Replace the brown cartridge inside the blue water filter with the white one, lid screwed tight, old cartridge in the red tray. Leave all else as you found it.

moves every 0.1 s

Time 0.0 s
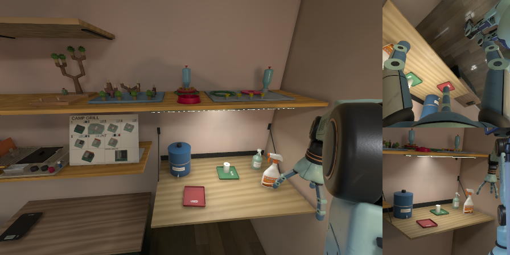C523 R597608342500600499414499450142t500418647i571541647m429541647e548520275 E470524

hold
E490499
E466497
E439494
E424492
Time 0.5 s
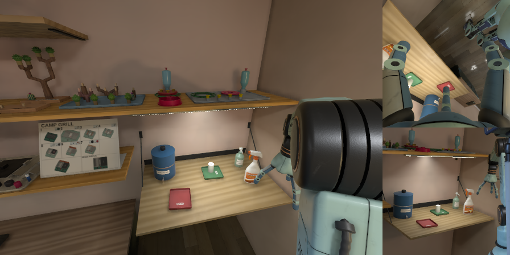C522 R577608356500600499423499437142t500418647i571541647m429541647e539520282 E461523

E433493
hold
hold
hold
hold
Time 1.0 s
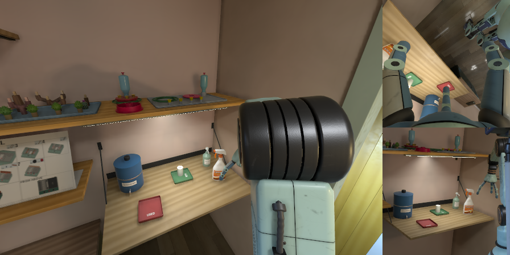C521 R551609368500600499436499423142t500418647i571541647m429541647e527521288 E450522

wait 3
R500501500
R500504500e500504500
R500510500e500510500
R500515500e499516500
R500520500e499519501
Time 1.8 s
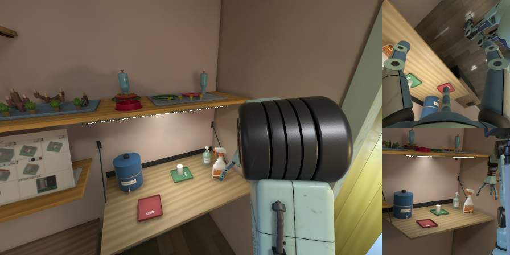C521 R551609368500600499436499423142t500418647i571541647m429541647e527521288 E450522

R500524500e499520502
R500525500e499520502
R500523500e498520502
R500519500e498520501
R499519500e497520501
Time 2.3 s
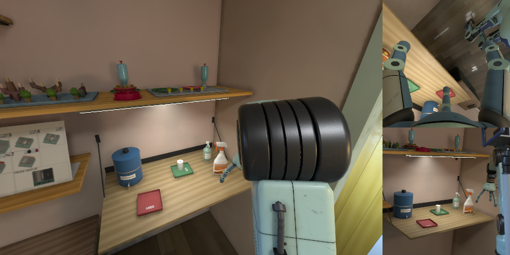C521 R552611367500600499436499423142t500418647i571541647m429541647e527522288 E450522

R499520500e497520501
R500520500e496521501
R500520500e496522501
R499521500e495522502
R499522500e495522502
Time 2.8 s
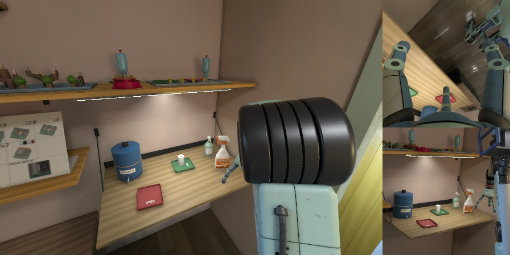C521 R554611365500600499436499423142t500418647i571541647m429541647e528521287 E450522

R500521501e495522502
R500519500e494522502
R500518500e494522501
R500520500e494522502
R500519500e494522502
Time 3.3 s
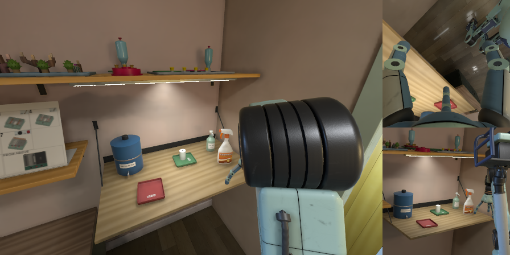C521 R557610363500600499436499423142t500418647i571541647m429541647e528521285 E450522

R501518500e494521501
R501517500e494521501
R500514499e494520500
R500508499e496512500
hold
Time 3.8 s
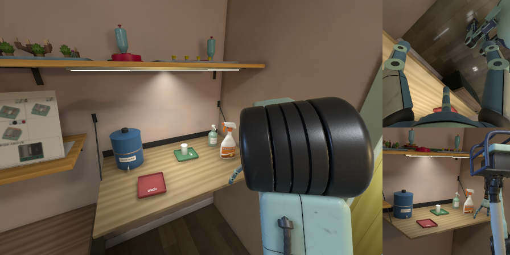C521 R560607360500600499436499423142t500418647i571541647m429541647e527521283 E450522

hold
hold
R500501500
hold
B501500500
B508500500
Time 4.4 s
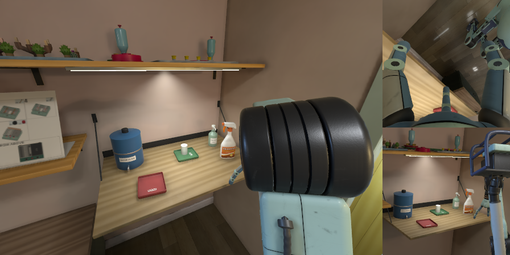C521 R559607360500600499436499423142t500418647i571541647m429541647e527521284 E450522

B520500500
B532501500
B543501500
B552501500
B558501500
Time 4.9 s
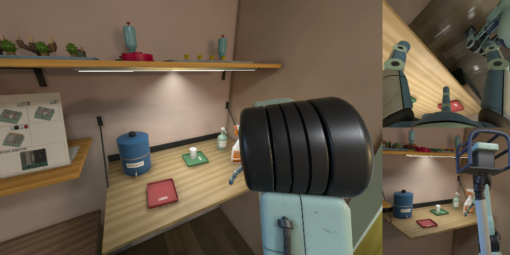C521 R559607360499600499436499423142t500418647i571541647m429541647e529521282 E450522

B563501499
B563501499
B563501500
B559501500
B554501500
